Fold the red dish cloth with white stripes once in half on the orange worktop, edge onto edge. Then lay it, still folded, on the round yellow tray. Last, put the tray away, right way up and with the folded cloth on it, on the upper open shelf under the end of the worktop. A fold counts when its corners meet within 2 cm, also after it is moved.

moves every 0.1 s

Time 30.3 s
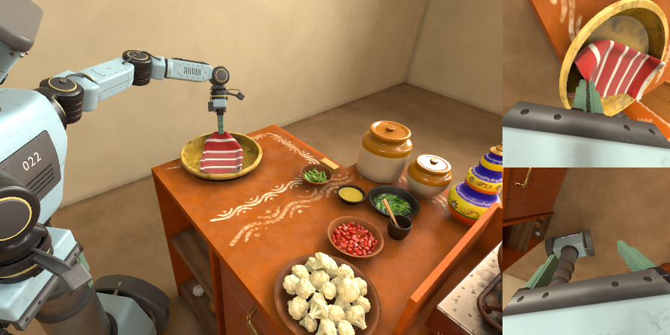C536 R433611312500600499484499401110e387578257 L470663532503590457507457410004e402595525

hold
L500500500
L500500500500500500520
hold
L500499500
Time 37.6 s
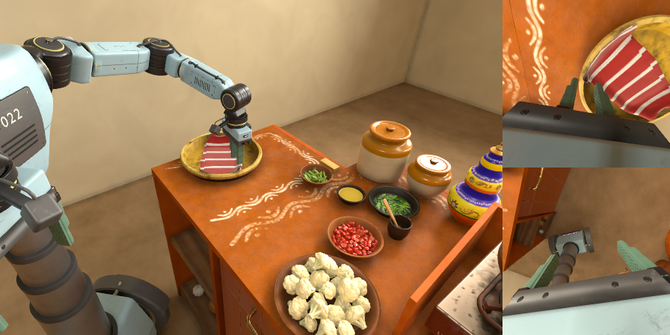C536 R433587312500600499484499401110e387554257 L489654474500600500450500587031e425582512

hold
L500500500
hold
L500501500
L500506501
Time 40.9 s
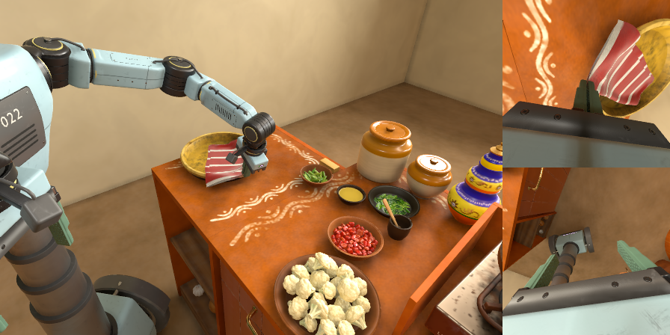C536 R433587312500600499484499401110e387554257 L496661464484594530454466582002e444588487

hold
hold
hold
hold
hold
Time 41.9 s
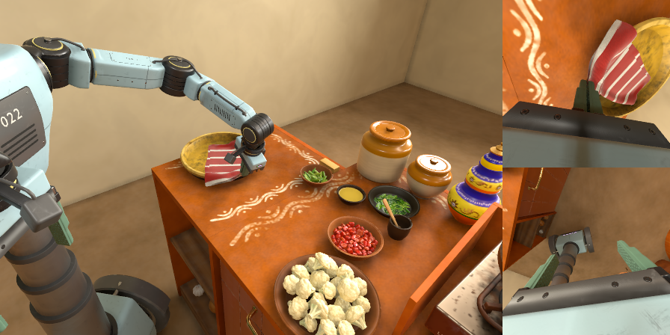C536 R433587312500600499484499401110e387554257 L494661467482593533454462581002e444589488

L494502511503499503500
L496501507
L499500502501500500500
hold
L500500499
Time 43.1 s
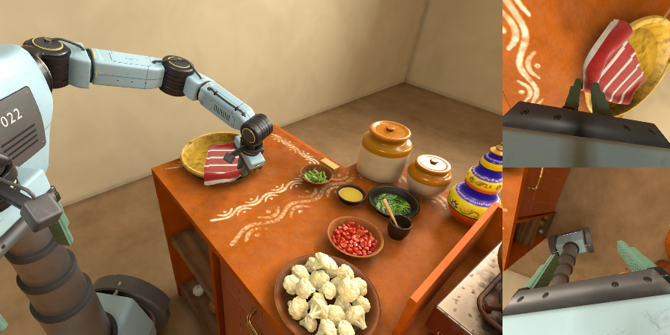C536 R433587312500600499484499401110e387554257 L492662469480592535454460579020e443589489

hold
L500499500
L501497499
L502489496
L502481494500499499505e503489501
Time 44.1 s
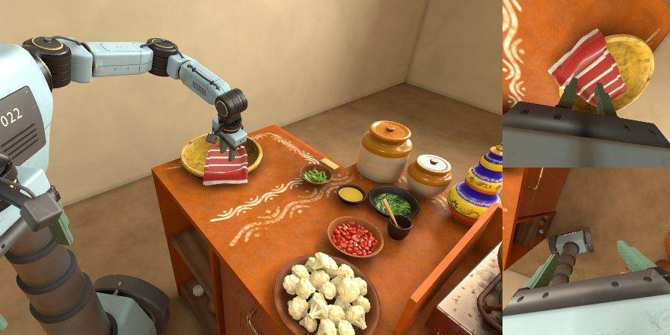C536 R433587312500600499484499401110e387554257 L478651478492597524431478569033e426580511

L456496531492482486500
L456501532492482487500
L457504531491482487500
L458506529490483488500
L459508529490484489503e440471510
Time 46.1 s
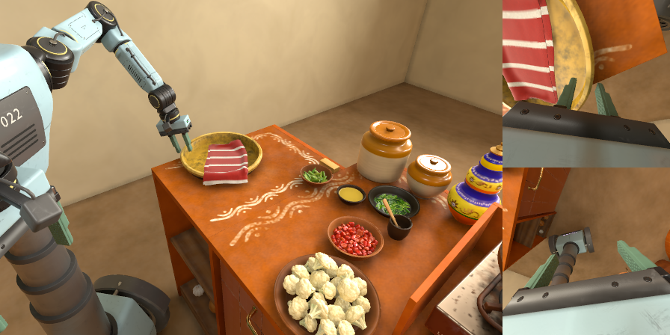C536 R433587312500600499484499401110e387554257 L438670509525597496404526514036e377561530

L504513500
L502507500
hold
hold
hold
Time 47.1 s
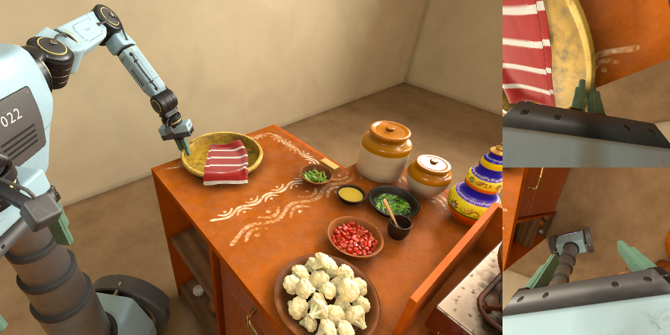C536 R433587312500600499484499401110e387554257 L440673509527596496405527514006e380563530

hold
hold
hold
hold
L499492497501503501500
L500484493501505501500
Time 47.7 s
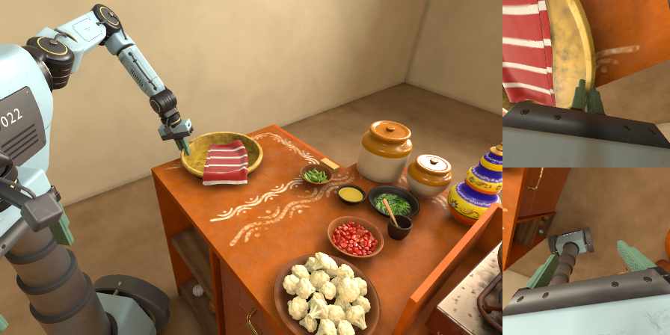C536 R433587312500600499484499401110e387554257 L439672509527596496405527514006e379562530

L507482483500508500500
L516485473499511497500
L522490462499515496500
L522496452498519497500
L516500446498521497500
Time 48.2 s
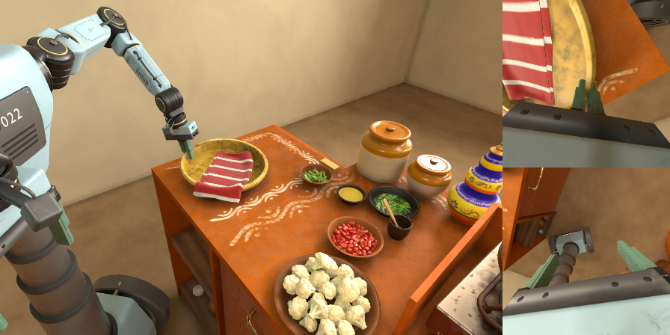C536 R433587312500600499484499401110e387554257 L446667492522597490410524537005e386565529

L508500443498521496500
L501497442497520496500
L496496442496520496500
L491496443497520497500
L488496443497521498500e530517487
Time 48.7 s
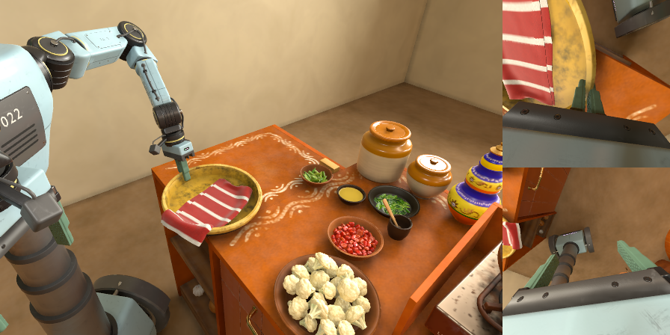C536 R433587312500600499484499401110e387554257 L446667461518596481433526569005e401575525

L486496443496521498500e532517484
Re499497499 L483496444496522498500e531518481
L478498446496521499500e530521478
L476500448496520499500e531522475
L472506452497515499500e526527472
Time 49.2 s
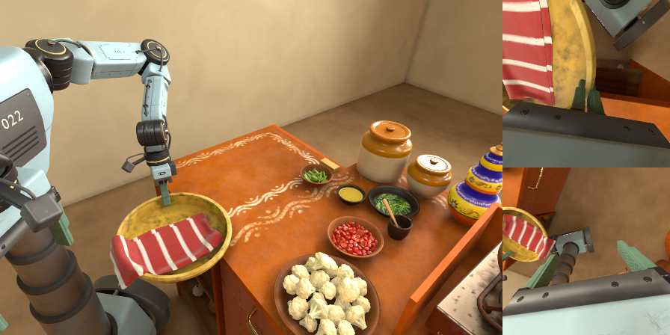C536 R433587312500600499484499401110e387554257 L435667431509596475466527590005e420587514

L468512457496509499500
L464523469496500499500
L461532481497492500500
L462538491497486500500
L464541498497482500500
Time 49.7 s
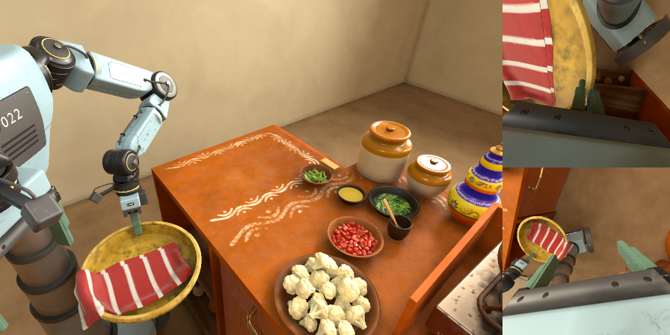C536 R433587312500600499484499401110e387554257 L416681416511596475461528588005e422607501

L465541506498479500500
L466541511499479499500
L467540516498479499500
L469539520498479499500
L472538527499479498500
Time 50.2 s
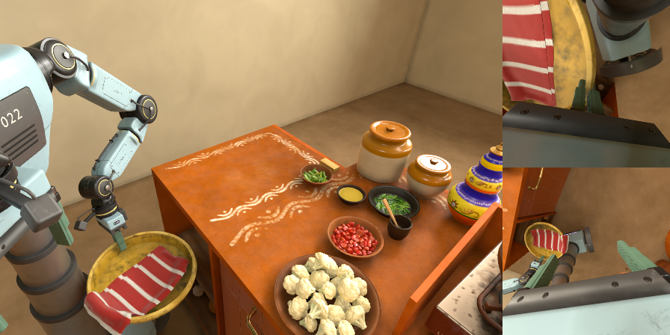C536 R433587312500600499484499401110e387554257 L398705423520596481428527564005e404623500

L475537532499479498500
L481536536499478498500e476503506
L488536539499477498500e481502504
L500535539499477498500e483502503
L510533539500476498500e487502501
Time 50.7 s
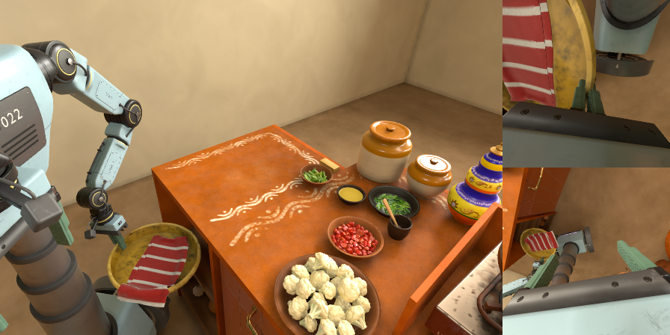C536 R433587312500600499484499401110e387554257 L390727443526596492408527528005e391625502

L522529530500476497500e493505496
L530526520500477496500e497509491
L533521510500480496500e500511487
L533516504500482495500e502511485
L533513500501484495500e504512483
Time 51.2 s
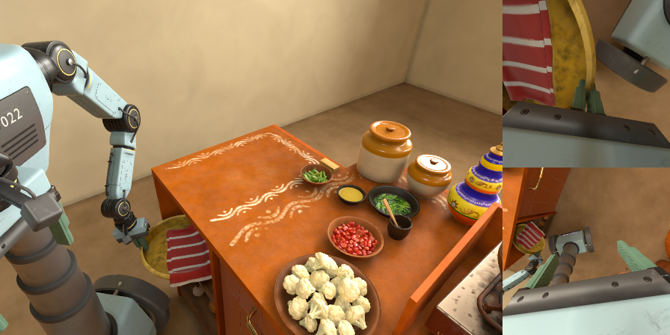C536 R433587312500600499484499401110e387553257 L405741452527596503405528487005e391629497

L533512498501486495500e505513482
L534512497501486496500e506513480
L533512499501486496500e506513479
L533513500502486496500e508512477
L531514501502487497500e508513475
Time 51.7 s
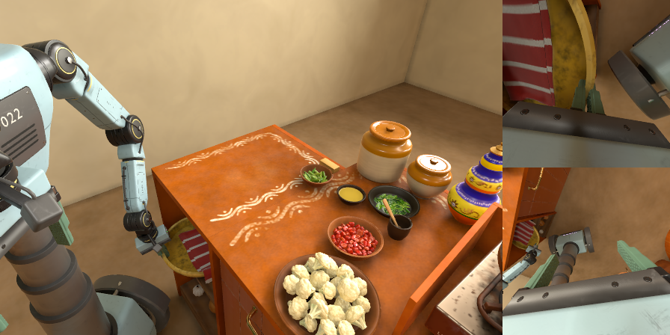C536 R433587312500600499484499401110e387554257 L423749452527596512413529461005e396635486

L531515502501487498500e508512473
L528516505501487498500e508512470
L524516506501490498500e508511470
L518514506501494498500e506510472
L510507504502497497500e503507483
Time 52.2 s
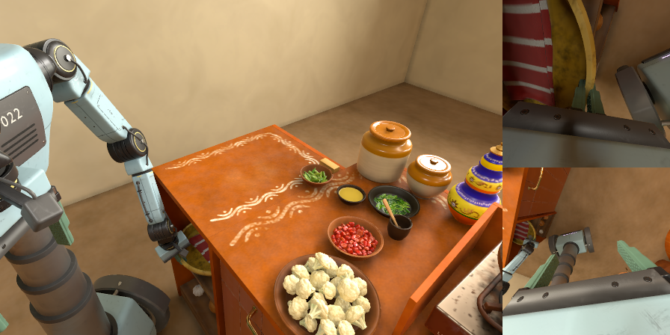C536 R433587312500600499484499401110e387553257 L436758453522596516421527444005e402640471

L503500502e500504494
Le499502499
L501498501502500498500
L501499501503500498500
hold
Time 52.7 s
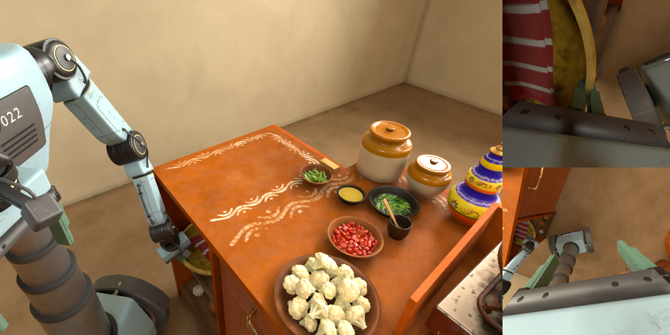C536 R433587312500600499484499401110e387553257 L438759454522596517423528443005e402640469

hold
L501498501502500497500
hold
L500498500502500498500
hold
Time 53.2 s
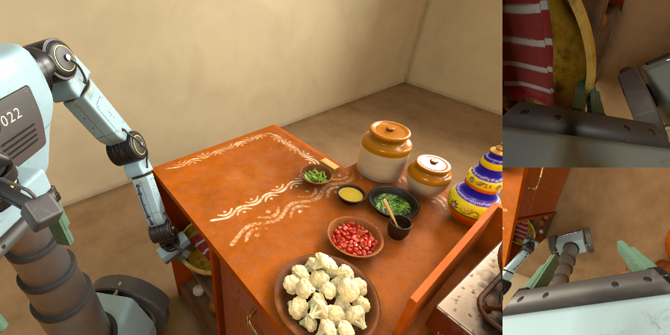C536 R433587312500600499484499401110e387553257 L438759454523596518423529444005e402640469

hold
L501499501
L501501501
L501503500502500498500
L501503499
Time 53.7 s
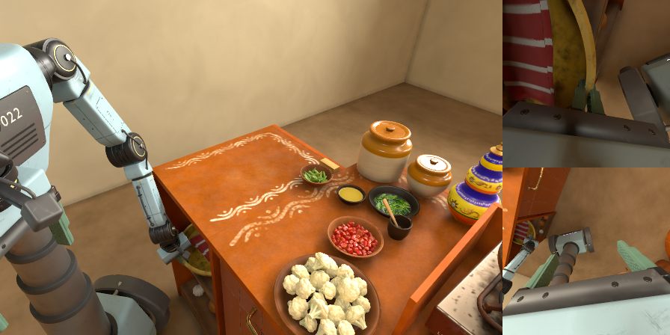C536 R433587312500600499484499401110e387553257 L438761454522596519423529444005e402641467

L501503500
L501503501
L500504500e499504492
L499504500e499505491
L500497500502500498500e500499501
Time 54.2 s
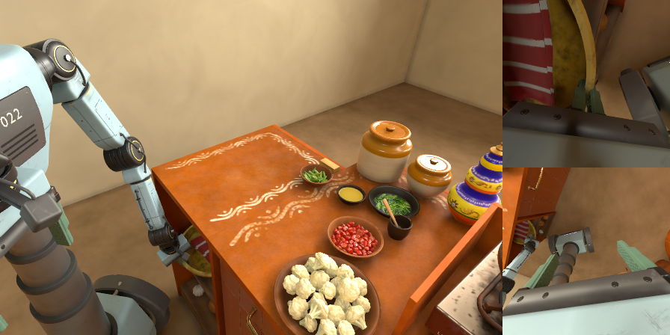C536 R433587312500600499484499401110e387554257 L438763454525595518423531443005e401642464

L500496500502500500500e502498501
L502498501502500499500e501500499
Le499501499
hold
hold
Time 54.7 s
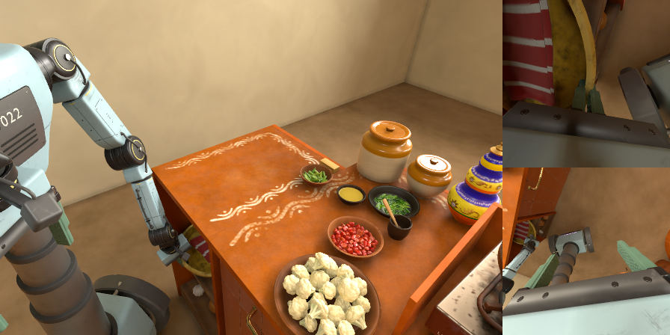C536 R433587312500600499484499401110e387553257 L438762454523595519423530444005e402641464

L501500501500500501521
hold
L500500500
hold
hold
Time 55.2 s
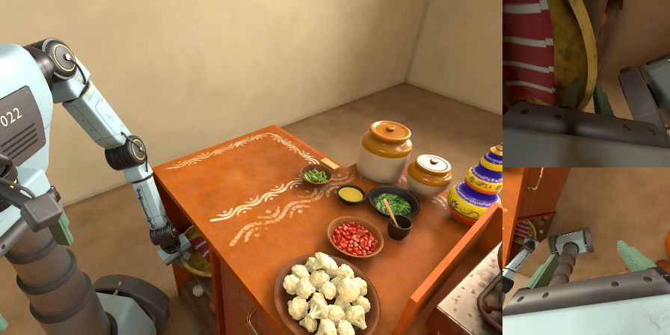C536 R433587312500600499484499401110e387553257 L438762454522596519423529444026e402641464

L500499500
L500498500501500499500
L503496504505500495500
L507493507508500491500
L511494507507500491500
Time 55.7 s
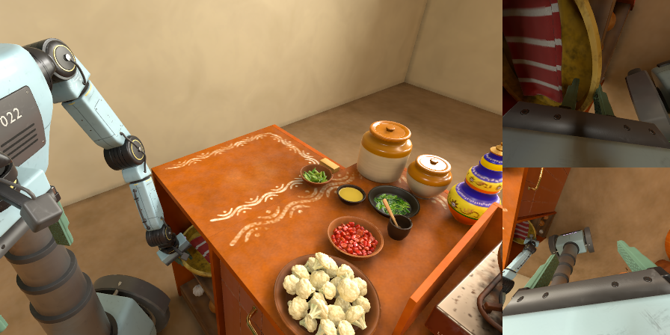C536 R433587312500600499484499401110e387553257 L440760455531592526426540446027e401641465

L512496509504500494500
L513498510502500497500
L512499510502500497500
L512498508503500497500
L510498508
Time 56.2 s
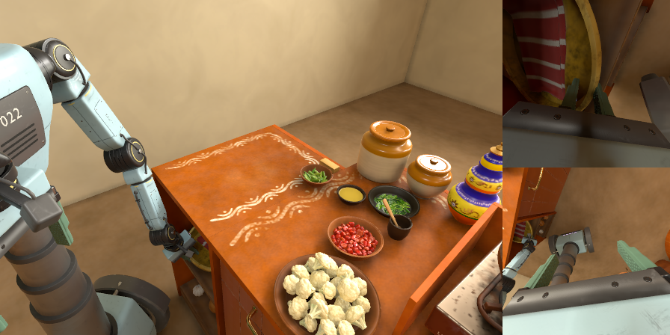C536 R433587312500600499484499401110e387553257 L446759460536588530428547448027e402642462

L506499506501500499500
hold
L500500500
hold
hold
L497493497
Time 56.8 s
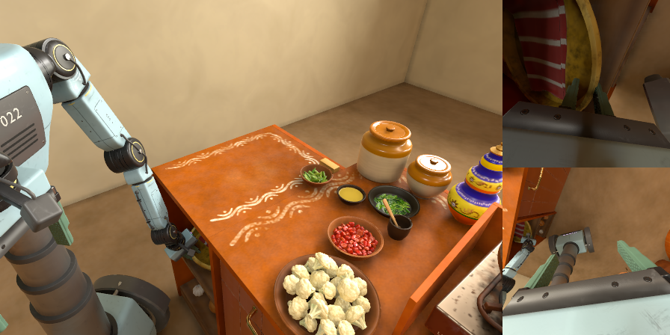C536 R433587312500600499484499401110e387553257 L447758461537588531429548449026e403642461

L494484494
L490478491
L487474487
L482475481499500502500
L478478475497500503500
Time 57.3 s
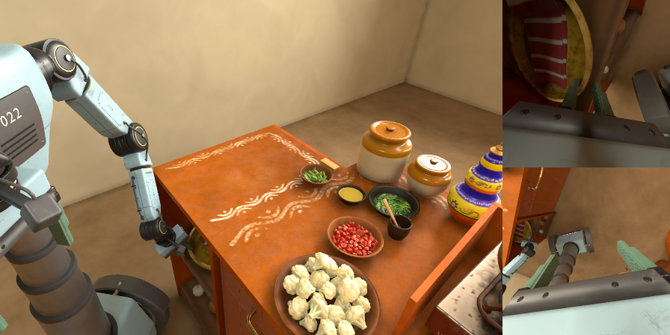C536 R433587312500600499484499401110e387553257 L439746454535589530428546448026e401637478

L475479471496500504500
L474480470496500504500
L474481469496500504500
L475482471497500504500
L481486476498500503500
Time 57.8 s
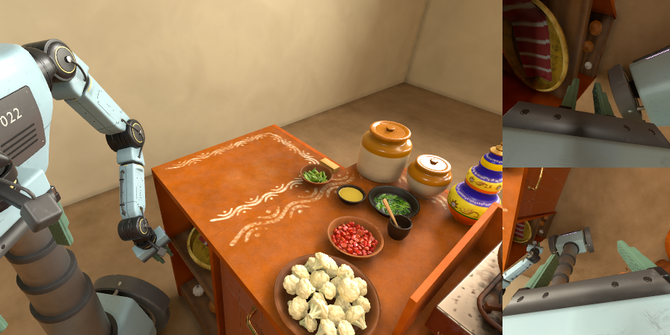C536 R433587312500600499484499401110e387553257 L425735438529593523425537445026e397637482

L486490482498500503500
L492495491
hold
L499500499
hold
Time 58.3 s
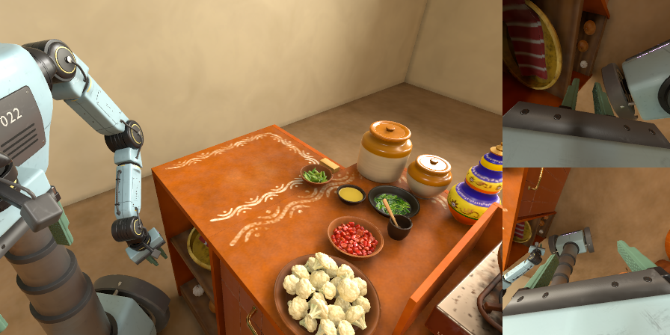C536 R433587312500600499484499401110e387553257 L422733434527594522424535445026e396637482

L500500500
hold
hold
hold
hold
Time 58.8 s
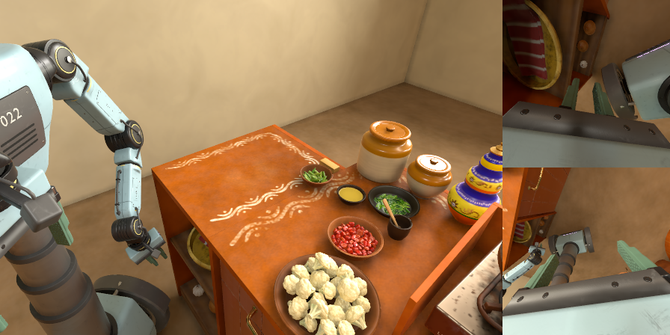C536 R433587312500600499484499401110e387553257 L422733435527594522424535445026e396637482

hold
hold
hold
hold
hold
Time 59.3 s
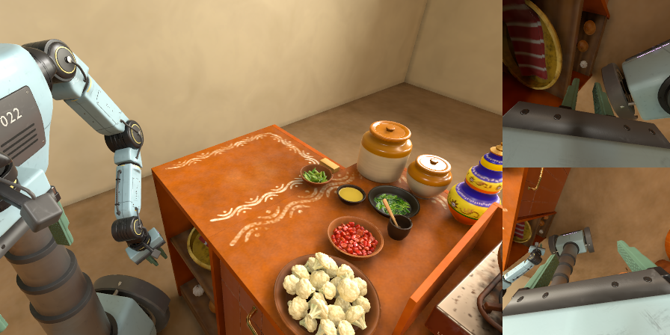C536 R433587312500600499484499401110e387553257 L422733435527594522424535445026e396637482

done
